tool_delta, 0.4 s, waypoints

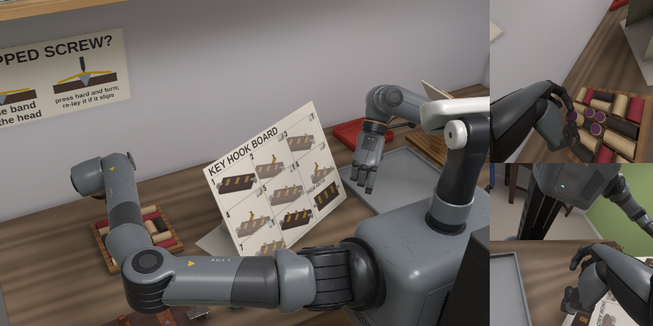R 326 901 1123, 1 100 0, -41 0 -91, 19, tips 17 22 108, 26 71 110, 6 44 75, -13 40 67. L -294 945 1057, 1 100 0, -13 0 -99, 9, tips 17 -28 108, 25 -61 110, 6 -45 64, -14 -43 57. Base. Camera 1793, 1 60 80, 100 -1 0

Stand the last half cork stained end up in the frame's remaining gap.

R500500500500500500501t500500500i500501500m500500500r500500500 L499498531500499500491t501494497i499506497m500500500r500500500 B500500500
